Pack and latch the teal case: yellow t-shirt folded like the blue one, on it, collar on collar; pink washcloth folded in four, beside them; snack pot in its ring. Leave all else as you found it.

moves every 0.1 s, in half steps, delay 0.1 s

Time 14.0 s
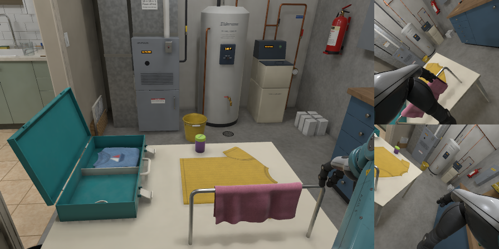C527 R678580355500600500506500600096t515488623i521606624m504606625e750536330 L586603353500600500494500400096t515512623i521394624m504394625e552600282

hold
B502498502
B508493507
B517487514
B525480521
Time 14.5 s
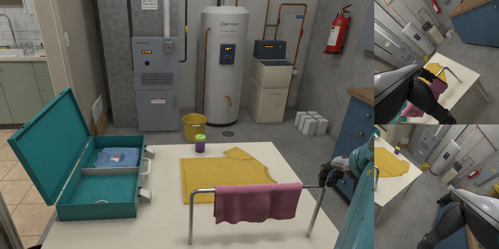C527 R678580358500600500504500600096t515488623i521606624m504606625e751536335 L586603353500600500496500400096t515512623i521394624m504394625e555600283

B532474528
B538469533
B544466537
B548463541
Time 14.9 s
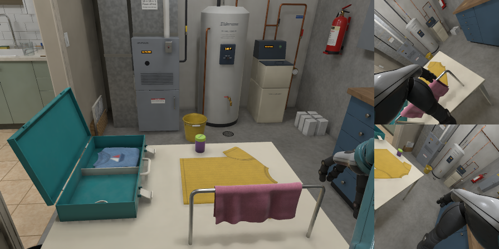C527 R682580373500600500494500600096t515488623i521606624m504606625e756536357 L591603360500600500506500400096t515512623i521394624m504394625e566601286

B550461543
B551460544
B552460544
B551461543
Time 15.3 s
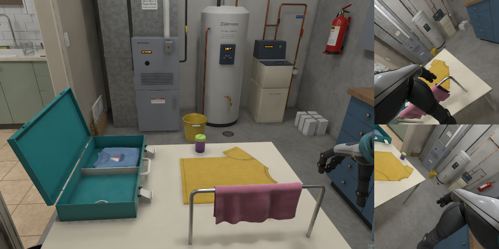C527 R684580392500600500483500598096t515488623i521606624m504606625e759536381 L595603367500600500517500402096t515512623i521394624m504394625e578601291

B547464540
B543467537
B537471532
B531475527
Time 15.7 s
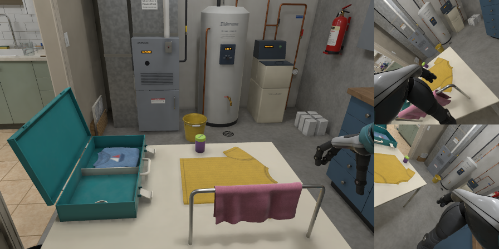C527 R684580411500600500471500596096t515488623i521606624m504606625e760536410 L599603376500600500529500404096t515512623i521394624m504394625e591601298

B524481521
B516487514
B508493507
hold
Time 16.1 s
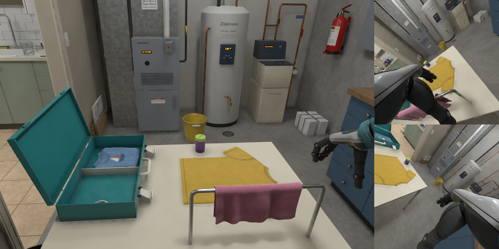C527 R683581420500600500465500594096t515488623i521606624m504606625e759536426 L600603381500600500535500406096t515512623i521394624m504394625e597600302

hold
hold
hold
hold
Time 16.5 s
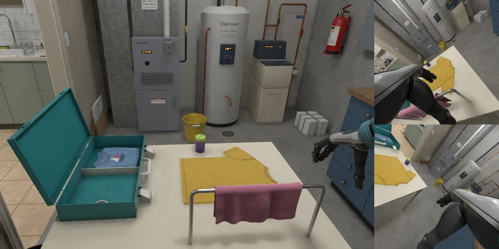C527 R683580420500600500465500594096t515488623i521606624m504606625e759536426 L600603380500600500535500406096t515512623i521394624m504394625e598600302

hold
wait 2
B504497505
B511491513
B519485523
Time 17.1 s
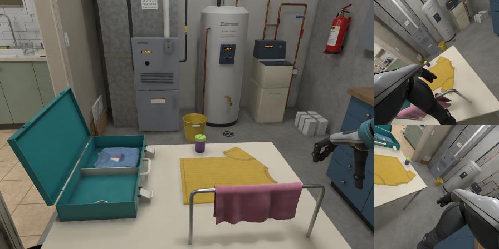C527 R682580420500600500464500593096t515488623i521606624m504606625e758536429 L600603380500600500536500407096t515512623i521394624m504394625e599600303

B526480531
B532475538
B538471545
B543467551
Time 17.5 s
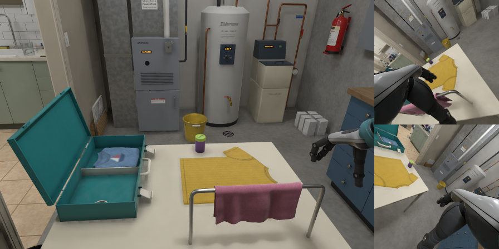C527 R677580430500600500455500589096t515488623i521606624m504606625e751536449 L599603382500600500545500411096t515512623i521394624m504394625e608601305

B548464556
B551463560
B553462562
B554460563
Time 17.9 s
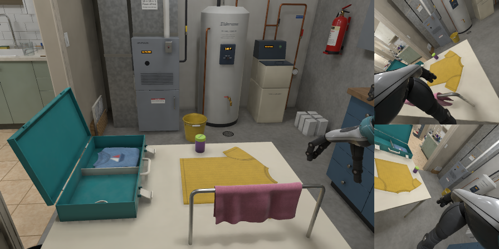C527 R667580446500600500440500580096t515488623i521606624m504606625e735536478 L599603384500600500560500420096t515512623i521394624m504394625e620601310

B555460564
B554461563
B551462561
B548464557
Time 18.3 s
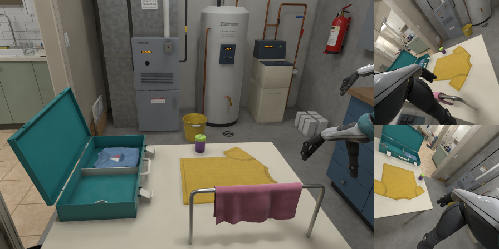C527 R654580460500600500427500568096t515488623i521606624m504606625e719536499 L597603387500600500573500432096t515512623i521394624m504394625e630601316

B544467552
B539471546
B533475540
B527479533
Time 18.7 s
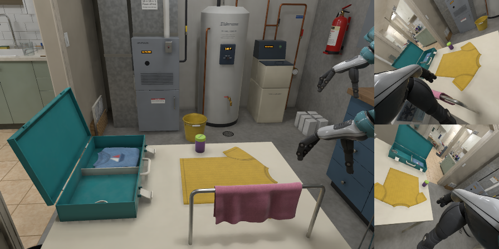C527 R639580470500600500417500555096t515488623i521606624m504606625e697536519 L595603389500600500583500444096t515512623i521394624m504394625e640601325

B520484524
B513490515
B506495507
B502496505
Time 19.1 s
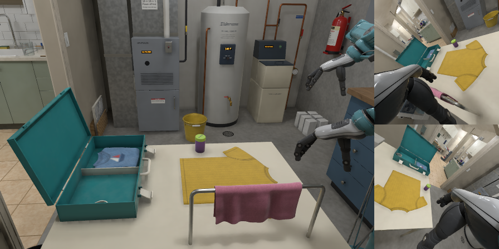C527 R632581474500600500413500549096t515488623i521606624m504606625e685536528 L594603390500600500587500451096t515512623i521394624m504394625e643600329

B502490509
B505482518
B508473526
B510465533
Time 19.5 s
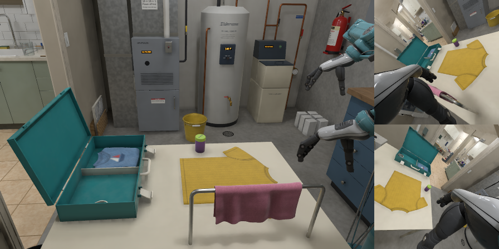C527 R632580475500600500411500546096t515488623i521606624m504606625e683536531 L597603389500600500589500454096t515512623i521394624m504394625e648600331

B512458540
B515452547
B517447552
B518443556
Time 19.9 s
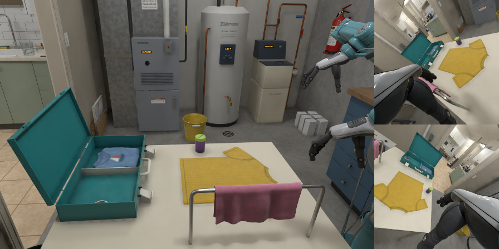C527 R631580481500600500406500535096t515488623i521606624m504606625e675536543 L607603393500600500594500465096t515512623i521394624m504394625e664601341

B520440559
B521437562
B521435564
B521435565
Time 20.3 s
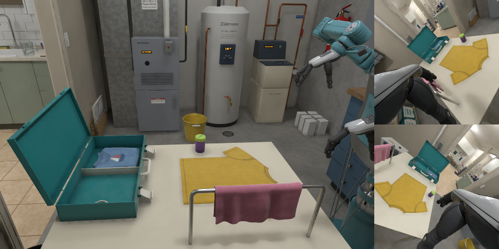C527 R628580491500600500402500517096t515488623i521606624m504606625e661536560 L620603399500600500598500483096t515512623i521394624m504394625e686601359

B521436564
B521437562
B520439559
B518443556
